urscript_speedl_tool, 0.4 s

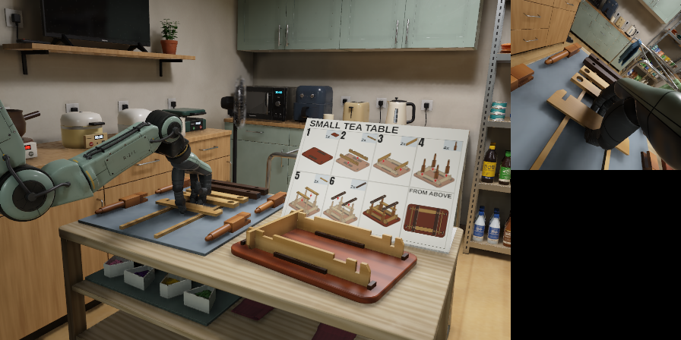R -175 353 1112, -1 100 0, 48 0 88, 38, tips 20 27 148, 31 85 150, 8 84 150, -14 49 77. Base. Camera 381, 0 22 98, 100 -2 0

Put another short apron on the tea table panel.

speedl(in_tool([0.000, 0.000, -0.038, 0.00, 0.00, 0.00]), a=5)
rq_move(206)
set_thumb([0.000, 0.004, -0.002])
set_index([-0.002, -0.007, -0.003])
set_middle([-0.002, -0.008, -0.004])
set_ring([0.000, 0.001, -0.009])
set_base([0.000, 0.000, 0.000])
